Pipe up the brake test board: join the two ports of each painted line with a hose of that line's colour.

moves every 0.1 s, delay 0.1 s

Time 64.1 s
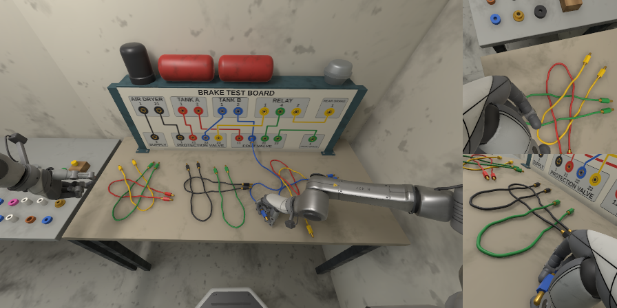C548 R532672320476596484444500583005t517536621i518567622m507547577r489544570e633586283 L389618330571556543562421500012t516469622i518429623m507453580r489457571e347577225 E499547

R501499499499500501500t500509498i501490497m500500497r500500497
R504495501496500506500t499503501i500497501m500500497r500500497
R506491502493499510500t499500502i500500502m500500497r500500497
R506490503493499511500t499500501m500500497r500501497e492456534
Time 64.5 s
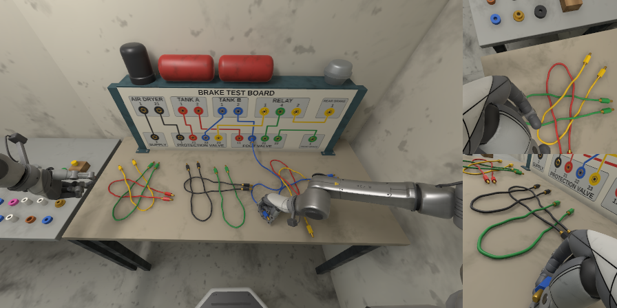C548 R532670320469593478443500582000t519544620i520558621m507547572r489544565e633580286 L389618330571556543562422500012t516469622i518429623m507453580r489457571e347577225 E499547

R504493504494501509500i500500501m500501497r500501497e481450544
R503495504495501507500t499499500m500501499r500501498e464443557
R508493505495501507500t499499501i499501501m500500502r500501500e452439560
R512489506494501509500m500499504r500500502e454450547
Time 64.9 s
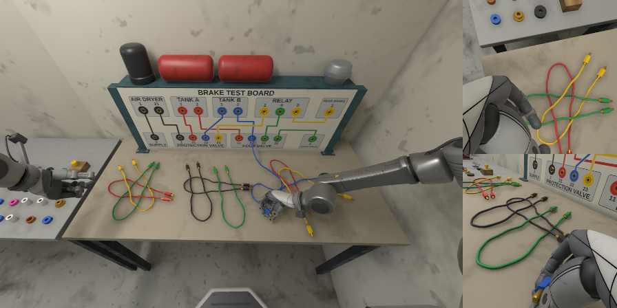C548 R534668322458586473444499583000t518543621i520558622m507548570r489545563e621558306 L389618330571556543562422500012t516469622i518429623m507453580r489457571e347577224 E499547

R512489505493500509500t500499501i500501501m500499504r500499503e468468528
R507494500m499500504r500499503e485487512
Rr500499503e494498504
Rm500500503
